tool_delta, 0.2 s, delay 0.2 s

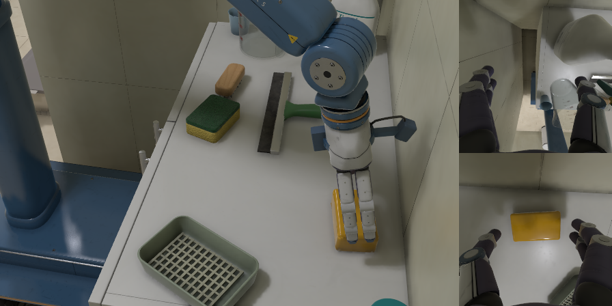R 179 550 532, 23 97 -1, -7 0 -100, 115, tips 0 -67 146, 12 65 147, -12 65 147. L 228 435 1156, 0 100 0, -18 0 -98, 126, tips 0 75 145, 12 -74 147, -12 -74 147. Camera 615, 0 66 75, 100 0 0

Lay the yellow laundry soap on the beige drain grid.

R501501522501500500498t500503500i500498500m500498500 L500500500500500500500
